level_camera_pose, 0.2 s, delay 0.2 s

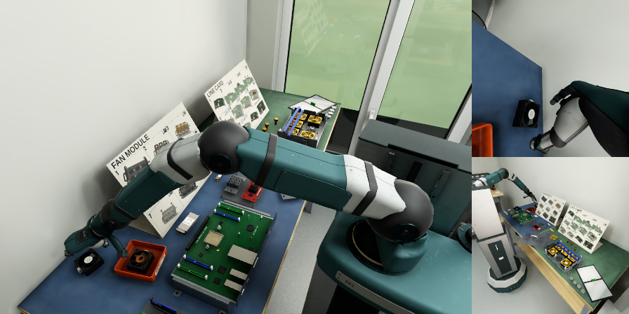R -419 760 539, -16 90 41, -94 -2 -34, 52, tips 15 1 124, 15 92 126, 6 43 74. Base. Camera 832, 0 62 79, 100 0 0
R395690385484590541406498466052t500500500i500500500m500500500 B500500500

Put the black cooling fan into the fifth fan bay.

R390698384480586546409500459052t500499500
